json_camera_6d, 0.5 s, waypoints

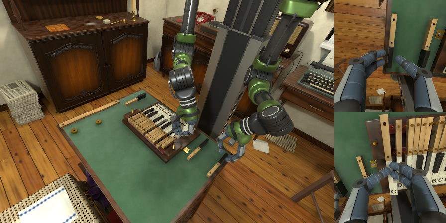R 52 87 726, -21 71 67, -69 -59 42, 0, tips 0 -8 142, 12 7 145, -12 7 145. L 232 168 691, -22 80 56, -70 -53 47, 21, tips 0 19 145, 12 -18 147, -12 -18 147. Base. Camera 1397, 11 -74 -66
{"right": {"position": [0.052, 0.087, 0.726], "rotation": [-0.693, 0.374, -0.616, -0.689, -0.593, 0.416], "gripper": 0.000, "thumb": [0.000, -0.008, 0.142], "index": [0.012, 0.007, 0.145], "middle": [-0.012, 0.007, 0.145]}, "left": {"position": [0.232, 0.168, 0.691], "rotation": [-0.674, 0.293, -0.678, -0.705, -0.530, 0.472], "gripper": 0.021, "thumb": [0.000, 0.019, 0.145], "index": [0.012, -0.018, 0.147], "middle": [-0.012, -0.018, 0.147]}, "base": [0.000, 0.000, 0.000]}

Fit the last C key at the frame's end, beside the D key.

{"right": {"position": [0.052, 0.080, 0.721], "rotation": [-0.698, 0.390, -0.601, -0.698, -0.558, 0.448], "gripper": 0.000, "thumb": [0.000, 0.015, 0.128], "index": [0.012, -0.011, 0.135], "middle": [-0.012, -0.013, 0.134]}, "left": {"position": [0.231, 0.171, 0.693], "rotation": [-0.674, 0.293, -0.678, -0.705, -0.529, 0.473], "gripper": 0.021, "thumb": [0.000, 0.020, 0.145], "index": [0.012, -0.019, 0.147], "middle": [-0.012, -0.018, 0.146]}, "base": [0.000, 0.000, 0.000]}
